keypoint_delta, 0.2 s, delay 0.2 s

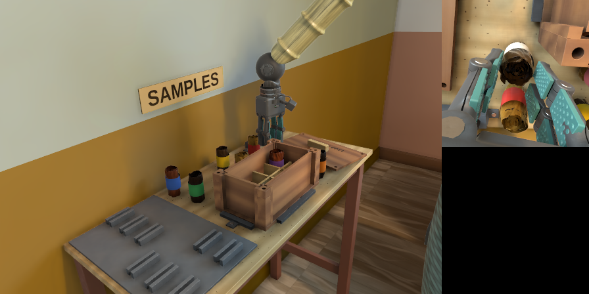R 134 425 1018, 0 100 0, -82 0 -58, 40. Camera 507, -2 40 92, 100 6 0

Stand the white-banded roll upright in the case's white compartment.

R500478499497499499505500504
